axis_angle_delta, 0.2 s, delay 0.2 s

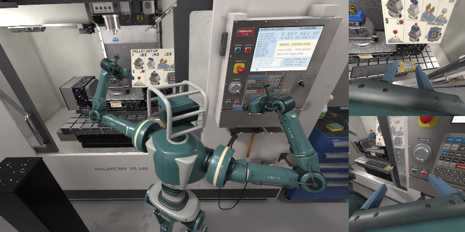R 334 -210 1453, 52 76 -39, 85 -50 17, 110. L 266 505 1478, 77 15 -63, 20 -98 1, 46. Base. Camera -492 -321 1886, 70 45 -55, 52 -85 -3

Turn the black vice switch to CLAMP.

right position: 2.7 -3.8 0.3; rotation: -0.12 -0.90 -0.42 5.5; gripper: 6.7
left position: 0.0 0.0 0.0
base: 0.0 0.0 0.0
